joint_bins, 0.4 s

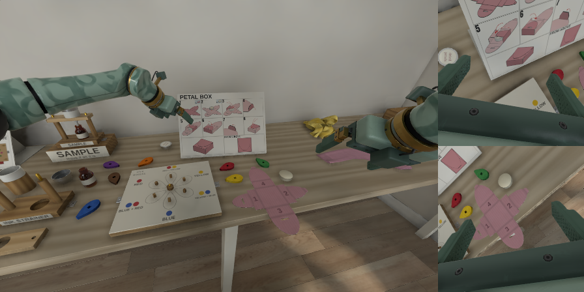R joints 138 50 -106 114 -117 76 51, 587 -183 237, 59 18 -79, 0 -98 -22, 110. L joints 129 48 -111 75 -97 58 -4, 734 332 220, 65 -17 -74, -25 -97 0, 110. Torso joints 200. Base. Head 15 32. Camera 216 24 454, 82 23 -53, 27 -96 0

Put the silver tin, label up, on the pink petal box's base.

128 128 128 128 128 128 128 255 128 128 128 129 128 128 128 255 128 160 114 146 128 128
